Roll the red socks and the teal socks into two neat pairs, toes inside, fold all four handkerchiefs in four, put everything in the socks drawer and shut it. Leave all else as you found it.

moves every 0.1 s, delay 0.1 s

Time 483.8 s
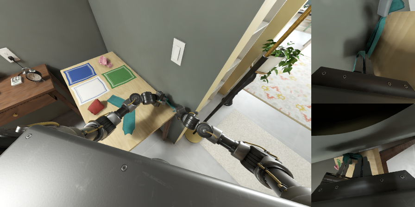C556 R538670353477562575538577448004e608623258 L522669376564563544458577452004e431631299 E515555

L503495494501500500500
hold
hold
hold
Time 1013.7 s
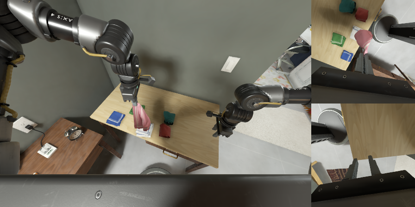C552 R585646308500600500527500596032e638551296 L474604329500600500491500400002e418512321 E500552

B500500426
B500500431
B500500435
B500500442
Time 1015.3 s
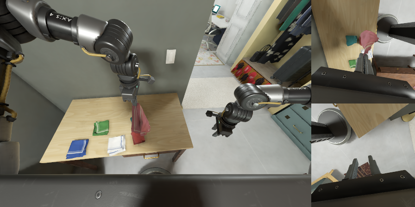C552 R584646309500600501526500597032e638551297 L474603329500600500491500400002e417512322 E500552

B553500500
B546500500
B533500500
B518500500
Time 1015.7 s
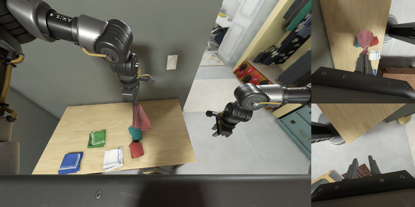C553 R584646308500600499526501597032e637551294 L474604328500600499491499400002e417512318 E500552

hold
hold
hold
L500500500
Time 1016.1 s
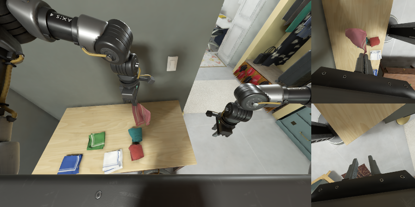C552 R584646309500600500526500597032e637551297 L474603329500600500491500400002e417512322 E500552

hold
hold
hold
hold
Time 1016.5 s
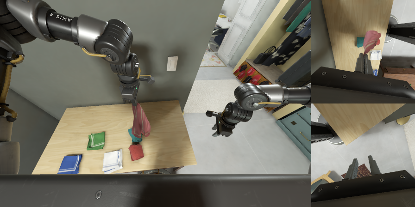C553 R584646309500600500526500597032e637551295 L474604329500600500491500400002e417512320 E500552

hold
hold
hold
hold
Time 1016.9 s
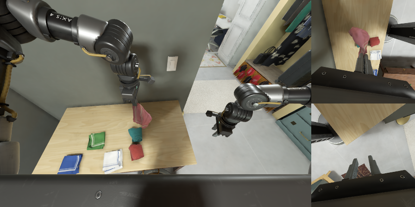C552 R584646309500600500526500597032e637551296 L474604329500600500491500400002e417512321 E500552

hold
hold
hold
hold
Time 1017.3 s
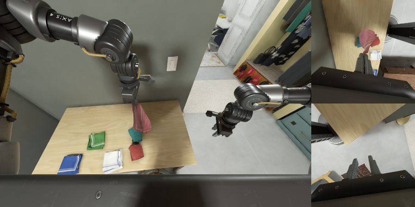C552 R584646309500600500526500597032e637551296 L474604329500600500491500400002e417512321 E500552

hold
hold
hold
hold
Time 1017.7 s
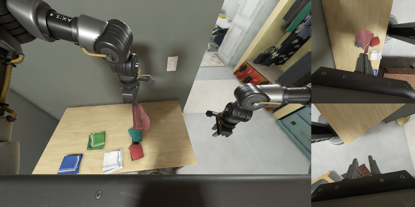C552 R584646309500600500526500597032e637551296 L474604329500600500491500400002e417512321 E500552

hold
hold
hold
hold
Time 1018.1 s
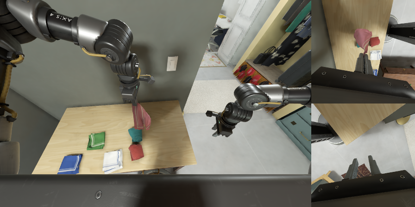C552 R584646309500600500526500597032e637551296 L474604329500600500491500400002e417512321 E500552

hold
hold
hold
hold
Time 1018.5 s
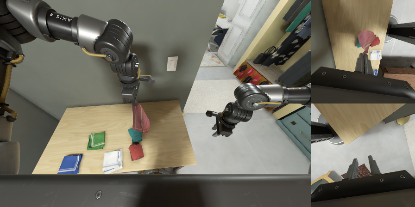C552 R584646309500600500526500597032e637551296 L474604329500600500491500400002e417512321 E500552

hold
hold
hold
hold
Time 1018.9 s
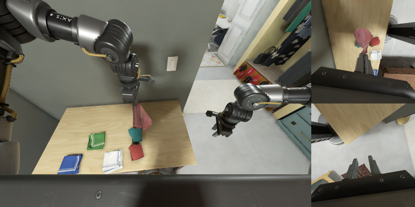C552 R584646309500600500526500597032e637551296 L474604329500600500491500400002e417512321 E500552

hold
hold
hold
hold
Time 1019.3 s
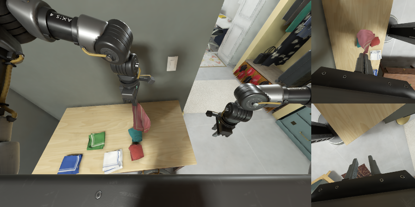C552 R584646309500600500526500597032e637551296 L474604329500600500491500400002e417512321 E500552

hold
hold
hold
hold
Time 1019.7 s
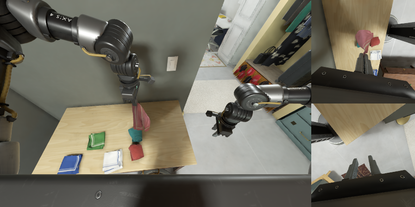C552 R584646309500600500526500597032e637551296 L474604329500600500491500400002e417512321 E500552

hold
hold
hold
hold
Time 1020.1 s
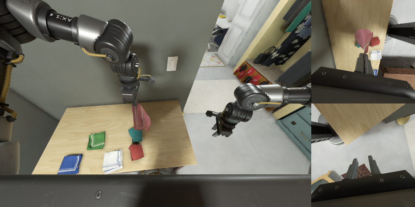C552 R584646309500600500526500597032e637551296 L474604329500600500491500400002e417512321 E500552

hold
hold
hold
hold
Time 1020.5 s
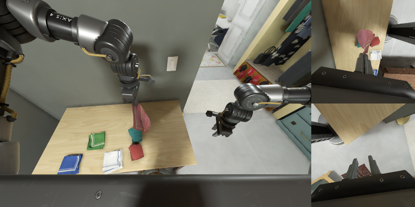C552 R584646309500600500526500597032e637551296 L474604329500600500491500400002e417512321 E500552

hold
hold
hold
hold
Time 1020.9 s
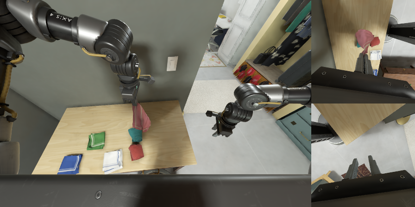C552 R584646309500600500526500597032e637551296 L474604329500600500491500400002e417512321 E500552

hold
hold
hold
hold
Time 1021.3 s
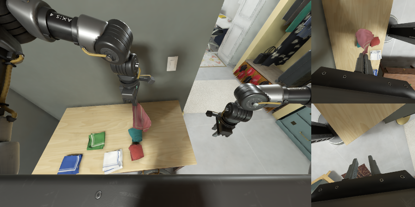C552 R584646309500600500526500597032e637551296 L474604329500600500491500400002e417512321 E500552

hold
hold
hold
hold
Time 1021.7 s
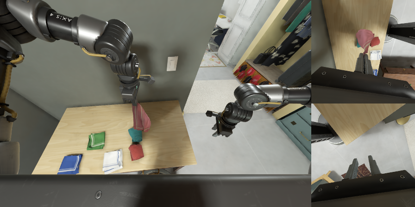C552 R584646309500600500526500597032e637551296 L474604329500600500491500400002e417512321 E500552

hold
hold
hold
hold
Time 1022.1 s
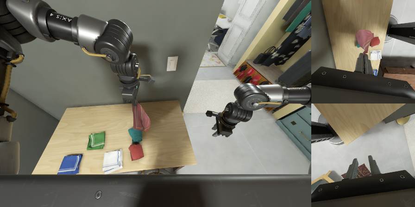C552 R584646309500600500526500597032e637551296 L474604329500600500491500400002e417512321 E500552

hold
hold
hold
hold
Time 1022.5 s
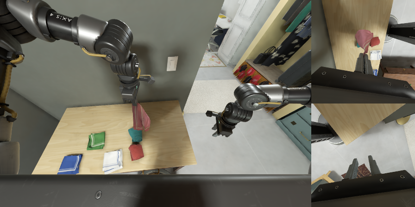C552 R584646309500600500526500597032e637551296 L474604329500600500491500400002e417512321 E500552

hold
hold
hold
hold
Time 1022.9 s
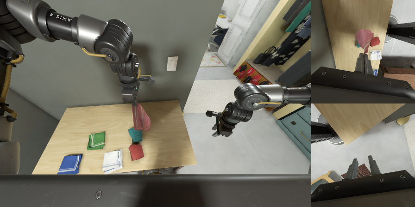C552 R584646309500600500526500597032e637551296 L474604329500600500491500400002e417512321 E500552

hold
hold
hold
hold
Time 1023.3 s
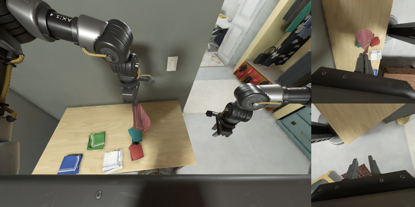C552 R584646309500600500526500597032e637551296 L474604329500600500491500400002e417512321 E500552

hold
hold
hold
hold
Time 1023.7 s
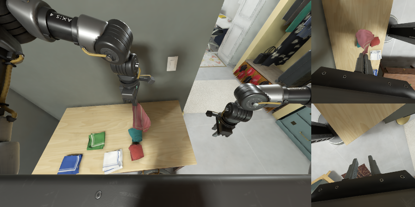C552 R584646309500600500526500597032e637551296 L474604329500600500491500400002e417512321 E500552

hold
L512503501500493500500
L524507502500485500500
L530509503500482500500
L530508503500482500500
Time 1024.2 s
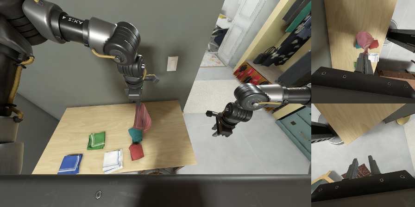C552 R584646309500600500526500597032e638551296 L482606329499600500508500400002e425515323 E500552

L530508503501482500500
L529508502501482499500
L528508502500482499500
L528508502500482499500
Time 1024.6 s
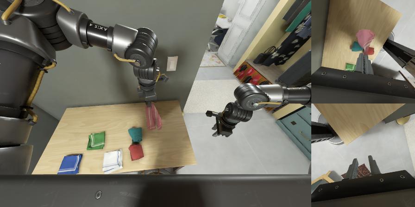C552 R584646309500600500526500597032e637551296 L494609331500600500533500406002e437519325 E500552

L529508503500482500500e528507501
L529508503501482500500
L529508503501482500500
L529508502500482499500
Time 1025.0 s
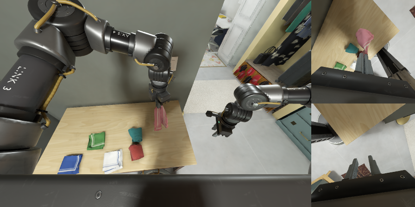C552 R584646309500600500526500597032e637551296 L506613332499600500557500418002e449523325 E500552

L528508502500483499500
L528508503501483500500
L528508503501482500500
L527509502500483500500
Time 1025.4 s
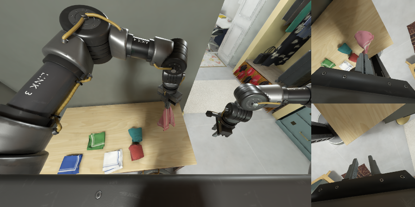C552 R584646309500600500526500597032e638551296 L518617333499600500576500435002e461528324 E500552

L519514501500489499500
L510520501
L504523501
L502524501e507514500
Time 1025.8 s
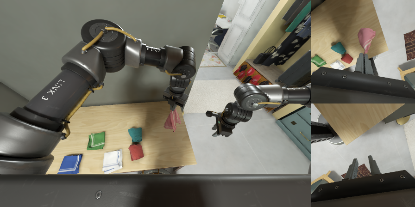C552 R584646309500600500526500597032e637551296 L524624333500600500582500443002e467535324 E500552

L502523500
L502523499
L494525499
L483527499
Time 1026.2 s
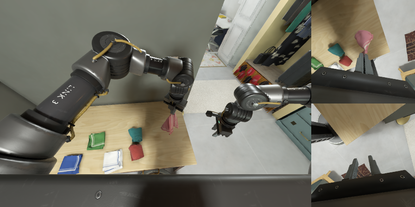C552 R584646309500600500526500597032e637551296 L524635333500600500582500443002e467542324 E500552

L475527499
L474527498
L475527497
L476527497e482514506
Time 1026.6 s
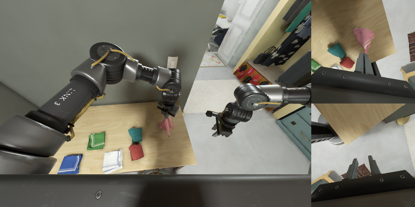C552 R584646309500600500526500597032e638551296 L514646333500600500582500443002e460550327 E500552

L472528497500503500500
L467529497500506501500
L464529497500507500500
L464529496500508500500
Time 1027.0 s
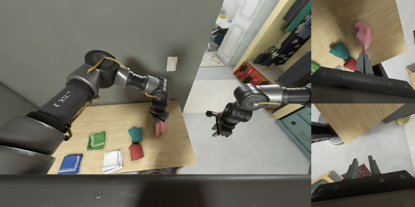C552 R584647309500600500526500597032e637551296 L500658331500600500578500437002e449556330 E500552

L463529496500508500500
L464529496500508500500e472516501
L463528497500512500500
L460527496500516500500e465520498
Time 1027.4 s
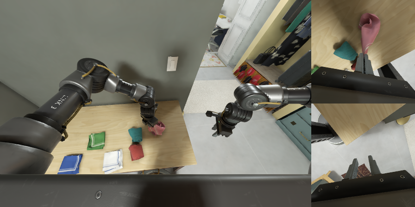C552 R584646309500600500526500597032e637551296 L485670330500600500568500427002e437563330 E500552

L458526496500517500500e461521496
L460525496500516500500e463521494
L474516498500511500500
hold
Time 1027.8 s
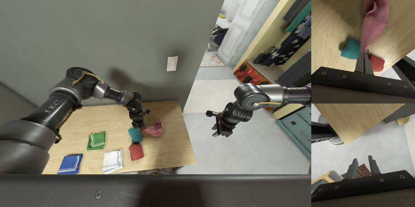C552 R584646309500600500526500597032e638551296 L471680329500600500551500414002e424571328 E500552

hold
hold
hold
L499500500
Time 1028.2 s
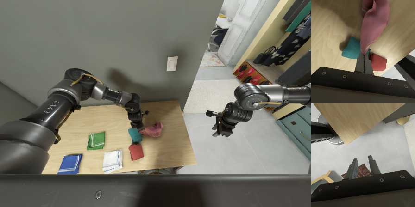C552 R584646309500600500526500597032e637551296 L470680329500600500551500414002e423571328 E500552

hold
R495502499501501502505 L502495500500499500500
R488506497503503508500 L508484502500495500500
R483509495504504512507 L514474503500492500500
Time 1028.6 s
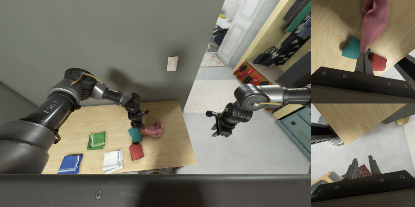C552 R582647308495600502528500596037e639553294 L472677329500600500553500415002e424569328 E500552

R481510494505504513500 L515471503500491500500
R479510495505504514504 L514471503500491500500
R478510495505505514500 L513472503500490500500e509481503
R478509495505505514503 L513472504500490500500e510479503
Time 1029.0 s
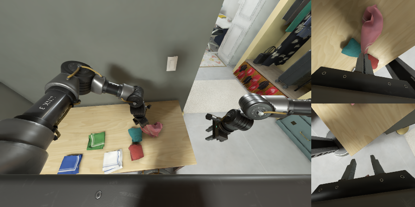C552 R573652306477597509534499594044e644559286 L477665331500600500564500424002e426562330 E500552

R478509495506504514500 L514472504500491500500
R479509495506504514503 L514472503500491501500
R480508495505505514500 L514471503500490500500
R479509499506505514500 L513474503500491500500
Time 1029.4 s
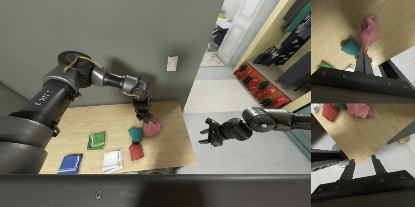C552 R564656304459590518540500592050e648567277 L483653332500600501574500433002e430554331 E500552

R475510507507506514500 L510479503500493500500
R473512513508506514500 L508482503499494500500
R473512515509506513500 L507484504499494500500
R474512515509506513500e492528498 L507484503500494500500
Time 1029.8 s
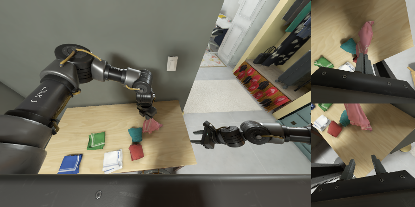C552 R554661308446578531548499588050e647577274 L488645333500600500581500441002e433549331 E500552

R475512515509507513500e490530499 L507483503501494500500
R475511514509507513500e487533499 L508483502500494500500
R474511514510506514500e485535499 L508483502500494500500
R474511515510506514500 L507483503500493500500
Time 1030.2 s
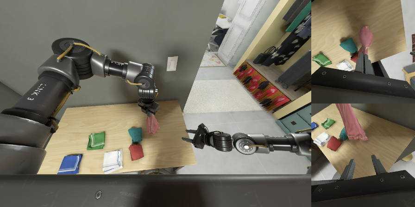C552 R545665313437565543555498583050e644586274 L490639334500600500585500447002e434546331 E500552

R474511514509506513500 L507483503500494500500
R474511514508507513500 L507484503500494500500e506488499
R474511514509507513500 L508483502500494500500e507483498
R479509511508505511500 L506486502500495500500e508483497
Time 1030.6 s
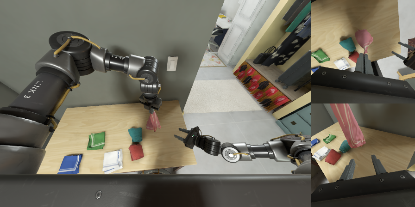C552 R534670319431546556563500578050e635601274 L493632335500600500589500455002e437541330 E500552

R489505505504503506500 L503493500
L501498500
hold
hold
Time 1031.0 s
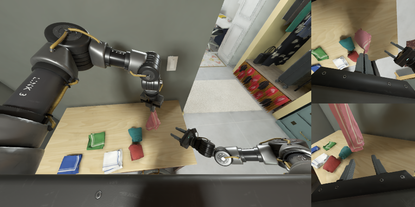C552 R530671322430538560565500576050e630609273 L495628336500600500591500458002e439536330 E500552

R499500500
hold
R499500500
R499500501
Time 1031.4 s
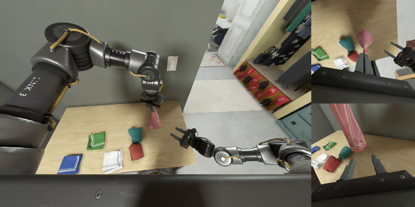C552 R530671322430538560565500576050e630609273 L495628336500600500591500458002e439536330 E500552

R499500501
hold
hold
hold
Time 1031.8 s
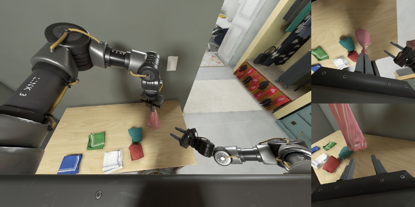C552 R530671322430538560565500576050e629609273 L495628336500600500591500458002e439536330 E500552

hold
hold
hold
hold
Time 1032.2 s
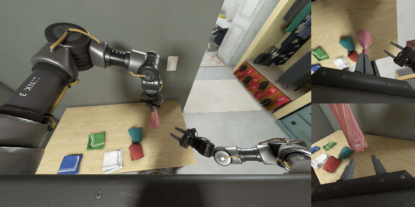C552 R530671322430538560565500576050e629609273 L495628336500600500591500458002e439536330 E500552

hold
hold
hold
hold
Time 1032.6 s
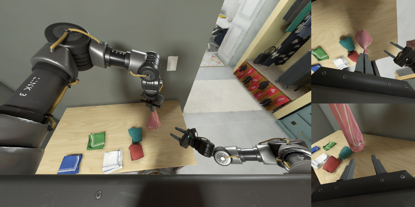C552 R530671322430538560565500576050e629609273 L495628336500600500591500458002e439536330 E500552

hold
hold
hold
hold
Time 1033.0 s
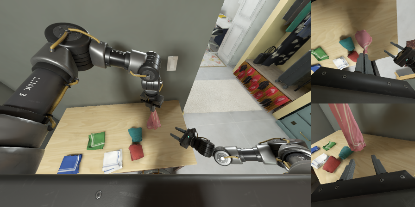C552 R530671322430538560565500576050e629609273 L495628336500600500591500458002e439536330 E500552

hold
hold
hold
hold
